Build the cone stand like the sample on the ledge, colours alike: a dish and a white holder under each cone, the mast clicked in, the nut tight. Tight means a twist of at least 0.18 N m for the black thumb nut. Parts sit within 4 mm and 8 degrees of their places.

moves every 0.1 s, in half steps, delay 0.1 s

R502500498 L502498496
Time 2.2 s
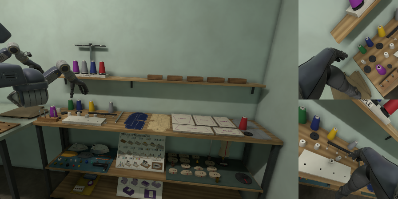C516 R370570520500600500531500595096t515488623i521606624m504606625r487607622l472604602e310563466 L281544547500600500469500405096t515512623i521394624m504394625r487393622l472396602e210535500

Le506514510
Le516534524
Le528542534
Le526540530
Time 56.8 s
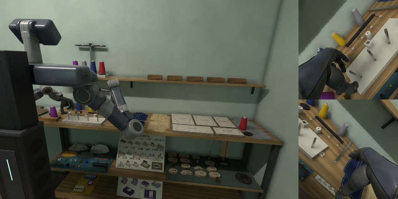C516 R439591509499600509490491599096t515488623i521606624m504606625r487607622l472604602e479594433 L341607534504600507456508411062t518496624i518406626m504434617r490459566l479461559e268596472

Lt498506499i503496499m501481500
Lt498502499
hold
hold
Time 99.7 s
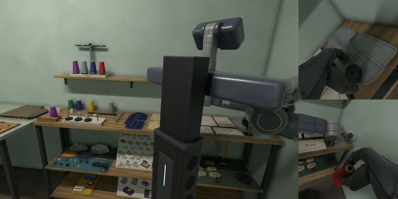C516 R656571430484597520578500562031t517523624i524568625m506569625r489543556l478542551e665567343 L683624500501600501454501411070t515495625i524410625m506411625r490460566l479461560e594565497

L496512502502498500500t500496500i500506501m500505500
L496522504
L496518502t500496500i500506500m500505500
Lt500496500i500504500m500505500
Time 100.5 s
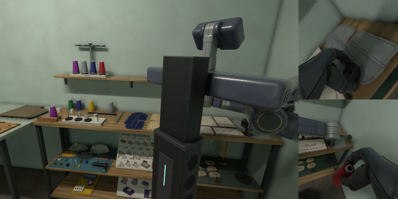C516 R656571430484597520578500563031t517523624i524568625m506569625r489543556l478542551e665567343 L683627501501600502455502411057t515492624i524420626m506420626r490460566l479461560e594567497

Li500505500m500505500
Li500505500m500505500
Rt501533488 Lt501500500i500506500m501500500
Lt500494500i500502500m500502499
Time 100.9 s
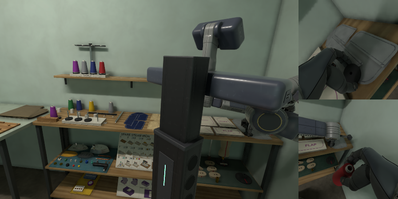C516 R656571430484597520578500563031t517523624i524568625m506569625r489543556l478542551e665567343 L683627501501600502455502411052t515491624i524425626m506424626r490460566l479461560e594567497

Lt501487499i499504499m500505498r500500498l500499498
Lt501480498i499506498m500508497r500500497l501500497
Lt501480498i499507498m500508498l501499497
Lt501479498i499509498m500509498r500500497l501499497
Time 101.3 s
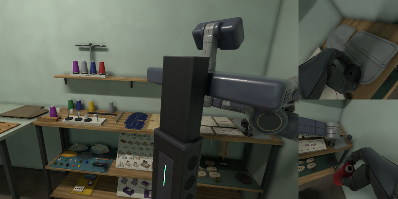C516 R656571430484597520578500563031t515523624i524568625m506569625r489543556l478542551e665567343 L683627501501600502455502411049t515490624i524426625m506426625r490460564l479461558e594567497

Lr500500497
Lt501480498l500500498
Lr500500497l500500498
hold
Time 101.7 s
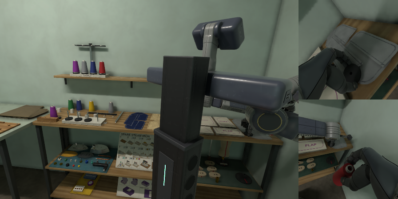C516 R656571430484597520578500563031t515523624i524568625m506569625r489543556l478542551e665567343 L683627501500600502455502411049t515490624i524427625m506426625r490460561l479460555e594567497

Lr500499497l500499498
L498498502
R498490500e500492500 L498490502e500490498
R498474500e500476500 L498476502r499499498l500499498e500474498
R496458500e500462500 L498458500e500462500
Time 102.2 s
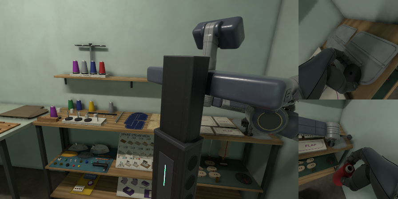C516 R656570430484597520578500563031t515523624i524568625m506569625r489543556l478542551e665566343 L683626501500600502455502411049t515490624i524427625m506426625r490459558l479459553e594566497

R494448500e504454504 L496448498e500456500
R496450500e502454504 L496450498r500498499e500456500
R498456502e500458502 L498454500e500458498
R498456502e500458500 L498456500e500458498
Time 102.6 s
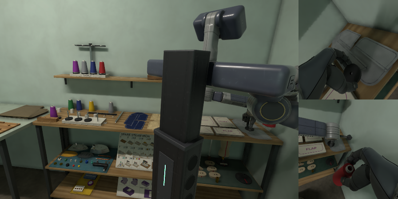C516 R656561430484597520578500562031t515523624i524568625m506569625r489543556l478542551e666557344 L683616501501600502455502411049t515490624i524427625m506426625r490458556l478458551e594557497

R496456500e500458500 L498456500e500458498
R496456500e500460500 L496458500e500460500
R496464500e498466500 L496464500e500462498
R496478500e494478498 L496478500e502472496
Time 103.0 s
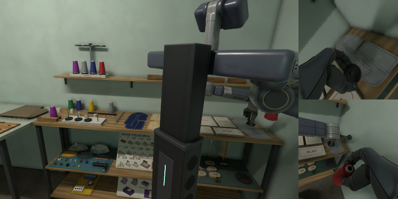C516 R656551430484597520578500563031t515523624i524568625m506569625r489543556l478542551e666547344 L683607501501600502455502411049t515490624i524427625m506426625r490457556l478458551e594548497

Rt504533489
hold
hold
hold
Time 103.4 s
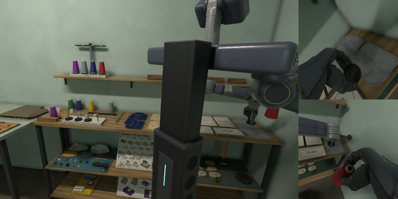C516 R656549430484597520578500563031t516522624i524568625m506569625r489543556l478542551e665545343 L683605501501600502455502411049t515490624i524427625m506426625r490457556l478458551e594544497

hold
L458486500500506500500
L418476499500512500500
L400472499498514500500t500480498
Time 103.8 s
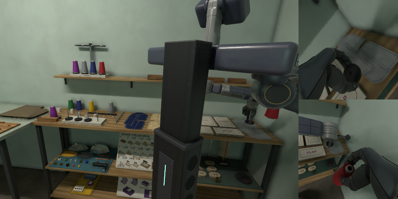C516 R656549430484597520578500563031t516522624i524568625m506569625r489543556l478542551e665545343 L677603501501600502452502412049t515490624i524427625m506426625r490457556l478458551e591545500

L400474497498514500500e423502567
L402474497498514500500e423496559
L404474495498514502500e424498549
L404472495500514502500e422498543
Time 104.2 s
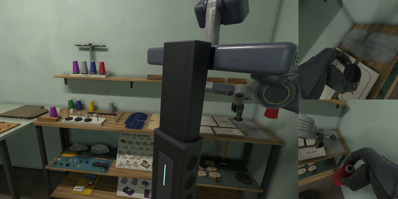C516 R656549431484597520578500563031t516522624i524568625m506569625r489543556l478542551e665545343 L656597501502600501443502418049t514490624i524427625m506426625r490457556l478458551e573546516

L404472497500514502500e422496537
L402474499498514502500e416496533
L404474497498514502500e414492529
L404474497500514502500e412492523
